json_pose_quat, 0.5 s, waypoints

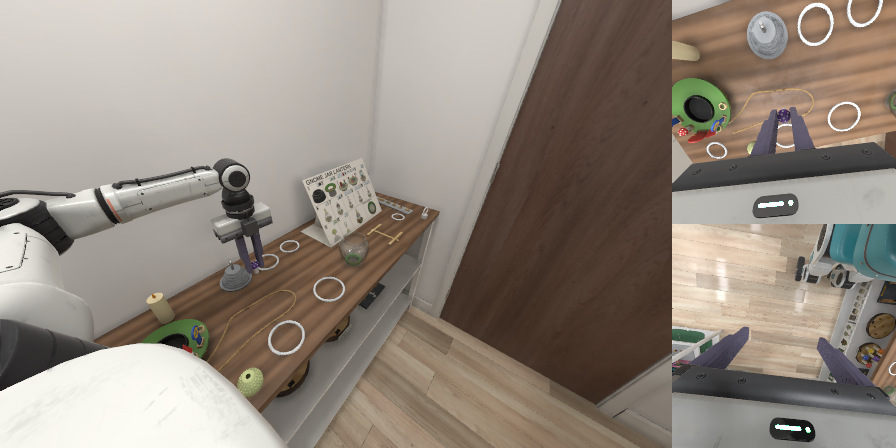R 294 -304 377, 0 0 -100, 0 100 0, 128. L 349 530 166, 0 0 -100, 100 -10 0, 22. Base. Head 40 32. Camera 137 58 590, 65 55 -53, 64 -77 0
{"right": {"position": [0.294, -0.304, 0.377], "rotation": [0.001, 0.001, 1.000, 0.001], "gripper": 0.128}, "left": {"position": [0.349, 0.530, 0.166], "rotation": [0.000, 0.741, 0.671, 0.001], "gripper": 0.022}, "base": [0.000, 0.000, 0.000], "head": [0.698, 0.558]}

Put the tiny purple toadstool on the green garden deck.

{"right": {"position": [0.295, -0.304, 0.376], "rotation": [0.000, 0.001, 1.000, 0.001]}, "left": {"position": [0.350, 0.530, 0.165], "rotation": [0.001, 0.741, 0.671, 0.001], "gripper": 0.000}, "base": [-0.086, 0.000, -0.001], "head": [0.697, 0.559]}
